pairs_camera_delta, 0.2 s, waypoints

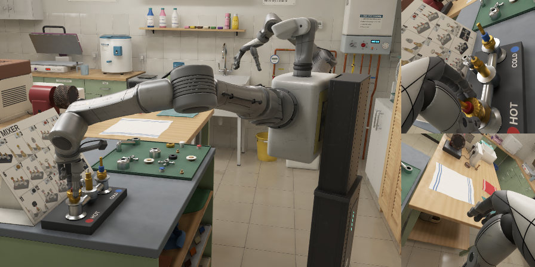R 228 -323 1906, -2 96 28, -86 -16 49, 104, tips 9 -10 133, 25 112 135, 7 113 135, -11 113 131. L -367 164 1140, -2 96 28, 41 26 -87, 30, tips 15 -26 134, 27 -71 135, 6 -74 135, -12 -47 60. Base. Camera 1464, 2 -96 -28

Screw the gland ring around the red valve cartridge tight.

R: position x=+0 y=+0 z=-1 | L: position x=+0 y=+2 z=-2 rotation rx=-0.2 ry=+24.1 rz=+6.6 grip=-15 thumb thumb_x=+2 thumb_y=-32 thumb_z=-11 index index_x=-4 index_y=+17 index_z=-6 middle middle_x=+0 middle_y=+20 middle_z=-8 ring ring_x=+0 ring_y=+0 ring_z=+0 | base forward=+0 left=+0 turn_left=+0.0
